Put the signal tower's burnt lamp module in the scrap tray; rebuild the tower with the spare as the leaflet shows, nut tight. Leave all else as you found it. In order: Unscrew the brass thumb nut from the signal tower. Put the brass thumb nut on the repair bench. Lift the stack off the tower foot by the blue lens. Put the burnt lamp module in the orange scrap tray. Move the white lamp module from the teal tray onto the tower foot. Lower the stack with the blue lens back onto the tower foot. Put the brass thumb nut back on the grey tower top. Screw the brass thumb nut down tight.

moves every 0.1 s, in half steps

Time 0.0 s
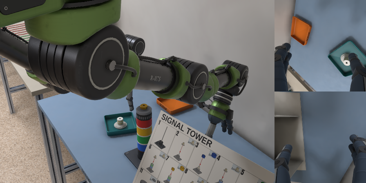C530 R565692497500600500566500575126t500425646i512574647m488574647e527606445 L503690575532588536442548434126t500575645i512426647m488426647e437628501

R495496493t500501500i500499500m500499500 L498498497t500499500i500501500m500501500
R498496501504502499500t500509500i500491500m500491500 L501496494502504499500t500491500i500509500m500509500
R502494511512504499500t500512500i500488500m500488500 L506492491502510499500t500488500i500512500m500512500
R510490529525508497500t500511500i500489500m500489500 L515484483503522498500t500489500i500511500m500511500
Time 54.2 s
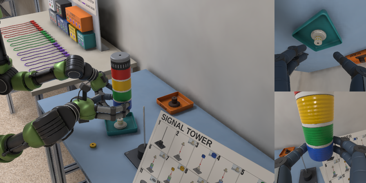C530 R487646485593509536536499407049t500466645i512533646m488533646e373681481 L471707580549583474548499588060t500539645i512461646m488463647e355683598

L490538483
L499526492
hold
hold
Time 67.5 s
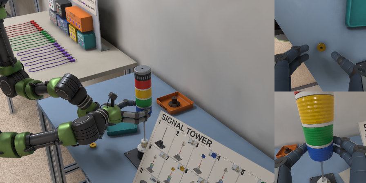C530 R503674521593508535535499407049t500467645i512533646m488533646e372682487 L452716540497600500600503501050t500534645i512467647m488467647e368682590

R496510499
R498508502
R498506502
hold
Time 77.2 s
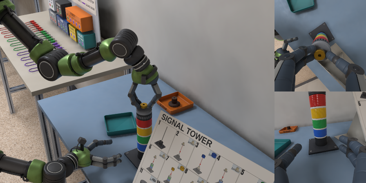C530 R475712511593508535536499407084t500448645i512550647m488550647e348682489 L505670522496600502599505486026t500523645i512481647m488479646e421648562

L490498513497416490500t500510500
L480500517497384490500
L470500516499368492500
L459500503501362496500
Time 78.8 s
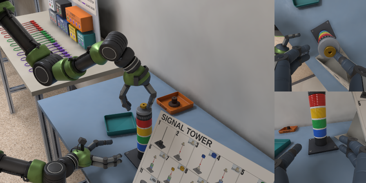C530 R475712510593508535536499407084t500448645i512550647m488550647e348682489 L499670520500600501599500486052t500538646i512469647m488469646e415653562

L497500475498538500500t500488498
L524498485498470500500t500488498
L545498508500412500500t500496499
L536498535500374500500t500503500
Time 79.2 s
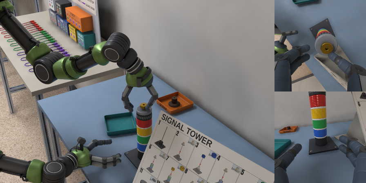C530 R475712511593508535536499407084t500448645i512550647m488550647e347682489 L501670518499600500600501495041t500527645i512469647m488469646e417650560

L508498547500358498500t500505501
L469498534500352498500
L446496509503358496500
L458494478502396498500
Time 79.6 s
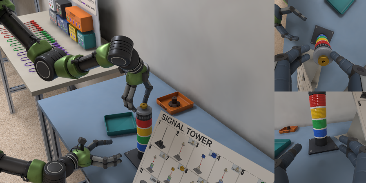C530 R475712511593508535536499407084t500448645i512550647m488550647e348682489 L499670523500600499566501576045t500531645i512469647m488469646e420645556

L483496463502448498500
L505498476502514500500
L510500499502564500500
L513498510500596500500
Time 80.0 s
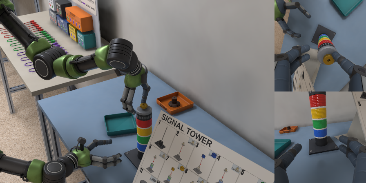C530 R475712511593508535536499407084t500448645i512550647m488550647e348682489 L499670520500600500570500572049t500535646i512469647m488469646e420642553

L511498508498610500500
L504500501500616500500t500496499
L495500495500616500500t500495499
L482498498498616498500t500494499
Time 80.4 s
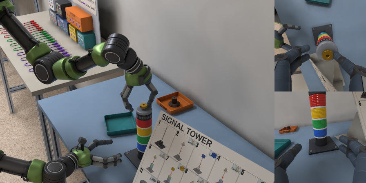C530 R475712511593508535536499407084t500448645i512550647m488550647e348682489 L500670521499600501599501516051t500537646i512469647m488469646e417650559

L474498499498610498500t500492499
L479498487498580498500t500490499
L495498475498538500500t500489499
L524498485498472500500t500489499
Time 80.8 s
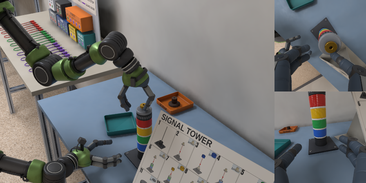C530 R475712511593508535536499407084t500448645i512550647m488550647e347682489 L498670518500600500597500477044t500530645i512469647m488469646e415654562

L543498508500414500500t500495499
L536498535500374500500t500502500
L508498547500356498500t500505501
L469498534500350498500
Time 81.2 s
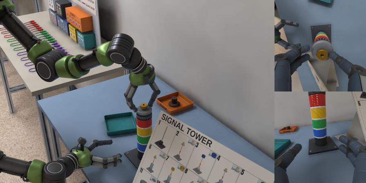C530 R475712511593508535536499407084t500448645i512550647m488550647e348682489 L503670522499600500590501544044t500530645i512469647m488469646e420647558

L446496509503356496500
L458494478503396496500
L483496463502450498500
L505498476502514500500
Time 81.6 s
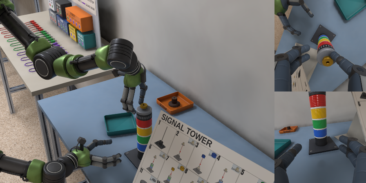C530 R475712511593508535536499407084t500448645i512550647m488550647e348682489 L498670519501600500555500584046t500532646i512469647m488469646e420642553

L510500499502566502500
L513498512500596500500
L511498508498610500500t500496499
L504500501498614500500t500495499
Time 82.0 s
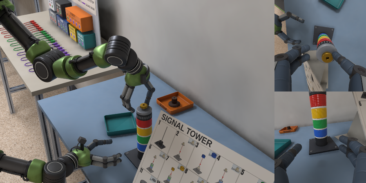C530 R475712511593508535536499407084t500448645i512550647m488550647e348682489 L500670521499600500588500547050t500536646i512469647m488469646e419646556

L495500495498616500500
L482498498498616498500t500494499
L474498499498612498500t500492499
L479498487498580498500t500490499
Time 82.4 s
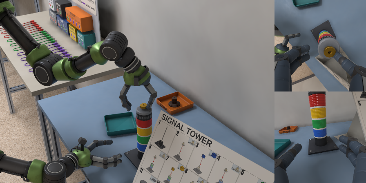C530 R475712511593508535536499407084t500448645i512550647m488550647e348682489 L499670520500600500600500493052t500538646i512469647m488469646e416653562

L495498475500538498500t500488498
L522498485500470500500t500488498
L543498508500412500500t500495499
L536498535498374500500t500503501
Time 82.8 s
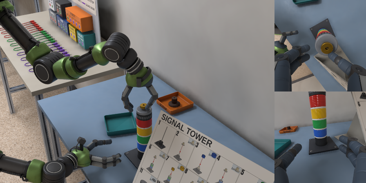C530 R475712511593508535536499407084t500448645i512550647m488550647e347682489 L502670518499600500600501504041t500527644i512469647m488469646e417650560

L508498547500358498500t500505501
L469498534500352498500t500505501
L447496507503358496500
L458494478503396496500
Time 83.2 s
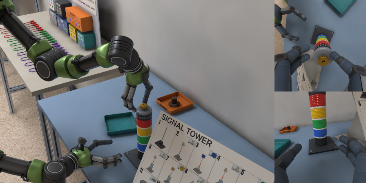C530 R475712511593508535536499407084t500448645i512550647m488550647e348682489 L499670523500600499565501576046t500532645i512469647m488469646e420645556

L483496463502448498500
L505498476502514500500
L510500499502564502500
L513498512500596500500
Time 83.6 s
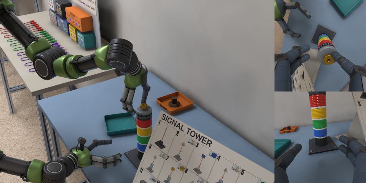C530 R475712511593508535536499407084t500448645i512550647m488550647e348682489 L498670520500600501565500576049t500535646i512469647m488469646e420642553

L511498508498610500500t500496500
L504500501498616500500
L495500495498616500500t500495499
L482498498498616498500t500494499
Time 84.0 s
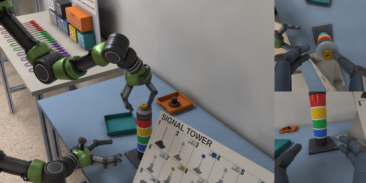C530 R475712511593508535536499407084t500448645i512550647m488550647e348682489 L500670521499600500597501524050t500536646i512469647m488469646e417650559

L474498499498610498500t500492499
L479498487498580498500t500490499
L491498473500546500500t500488499
L497498473t500488498
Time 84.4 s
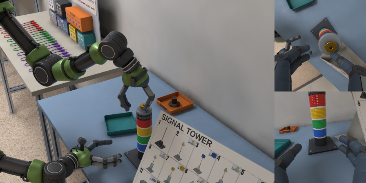C530 R475712510593508535536499407084t500448645i512550647m488550647e347682489 L498670518500600500597500476046t500532646i512469647m488469646e415654562

L500498482t500494499
Lt500502500
Lt500505501
Lt500505501
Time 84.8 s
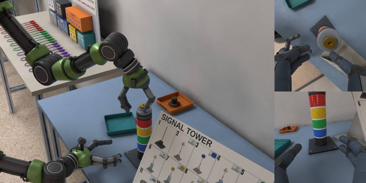C530 R475712511593508535536499407084t500448645i512550647m488550647e348682489 L498670516500600501596501473044t500530645i512469647m488469646e416653561

L497498504
hold
hold
hold
hold
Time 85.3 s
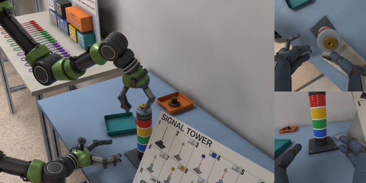C530 R475712511593508535536499407084t500448645i512550647m488550647e348682489 L498670516500600500596500473046t500532646i512469647m488469646e416653562

L522498515500452500500
L541498528500404500500
L533498543500368498500
L506498549500356498500
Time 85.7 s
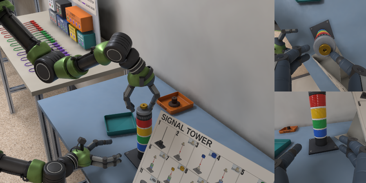C530 R475712511593508535536499407084t500448645i512550647m488550647e348682489 L503670520499600500599501514046t500532646i512469647m488469646e419648559

L469496534501350496500
L448496509503356496500
L458496478502396498500
L485496464504448499500
